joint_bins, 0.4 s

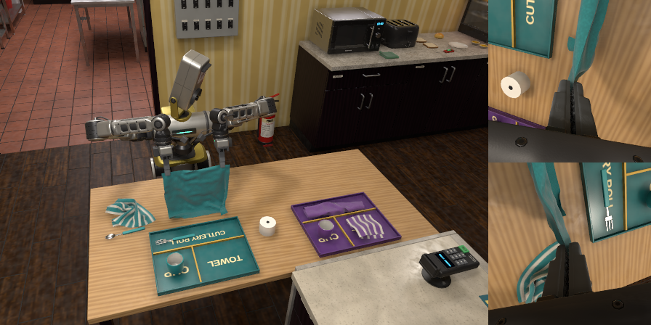R joints 125 35 -92 99 -74 96 -28, 444 -126 225, 30 0 -95, 95 4 30, 2. L joints 130 31 -98 98 109 -92 151, 443 105 224, 30 0 -96, -95 7 -29, 2. Torso joints 289. Base. Camera 1707 -229 1178, -77 26 -58, 29 95 4

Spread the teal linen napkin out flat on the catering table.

121 141 123 166 142 121 151 7 119 139 127 165 138 133 148 8 128 128 128 128
